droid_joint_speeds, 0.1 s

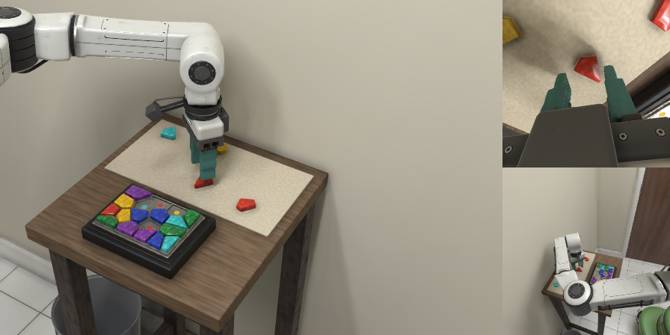R joints -7 83 93 88 -83 -86 -19, 723 -318 47, 0 0 -100, -88 -47 0, 43. Torso joints 400. Base. Camera -245 -476 836, 78 5 -63, 10 -99 4

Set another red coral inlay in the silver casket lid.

[0.00, -0.07, 0.04, -0.03, 0.06, 0.04, -0.03, 0.55, -0.001, 0.000, 0.000, 0.00]
